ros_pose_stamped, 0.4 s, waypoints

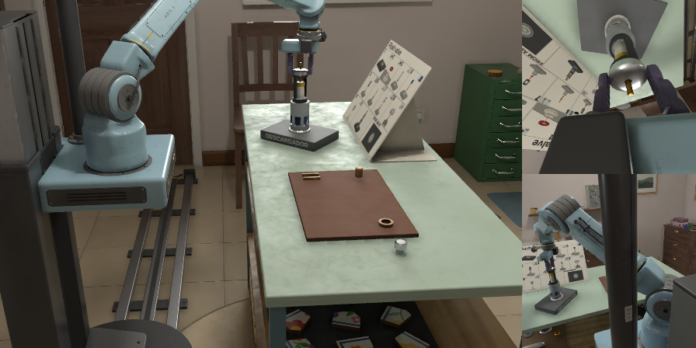R 578 335 219, 0 0 -100, -94 34 0, 47. Base. Camera 328 -1369 612, 6 92 -39, 100 -7 -1
pose: {position: {x: 0.5777, y: 0.3347, z: 0.2189}, orientation: {x: -0.572, y: 0.820, z: 0.003, w: 0.000}}
gripper: {position: 0.0474}
base: {forward: 0.0000, left: 0.0000, turn_left: 0.000}

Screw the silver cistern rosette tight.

pose: {position: {x: 0.5764, y: 0.3317, z: 0.2188}, orientation: {x: -0.518, y: 0.856, z: 0.003, w: 0.000}}
gripper: {position: 0.0465}
